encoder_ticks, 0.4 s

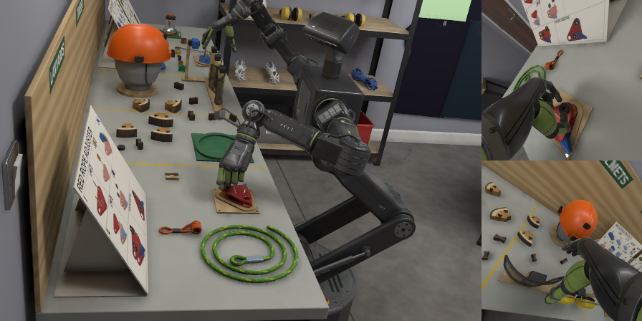R joints 123 67 -74 113 -89 104 -130, 394 -304 1081, 0 1 -100, 100 -9 0, 96, tips 15 -12 123, 21 106 124, 4 106 125, -13 107 122, -28 104 102. L joints 138 85 -126 120 62 -99 89, 394 469 890, 0 -1 -100, -49 -87 1, 15, tips 16 -25 108, 18 -65 109, 6 -45 63, -10 -43 56, -22 -42 51. Torso joints 261. Base. Camera 570 1849 1659, -13 -89 -44, -99 9 12
3445,2813,1205,3338,1038,3227,572,96,15,-12,123,21,106,124,4,106,125,-13,107,122,-28,104,102,3613,3014,612,3408,2754,924,3065,15,16,-25,108,18,-65,109,6,-45,63,-10,-43,56,-22,-42,51,261,0,0,2048

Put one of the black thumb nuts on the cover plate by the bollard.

3445,2813,1205,3338,1038,3227,572,96,15,-12,123,21,106,124,4,106,125,-13,107,122,-28,104,102,3611,3013,611,3409,2754,925,3067,19,17,-23,107,17,-71,108,6,-43,73,-10,-41,62,-21,-40,57,261,0,0,2048
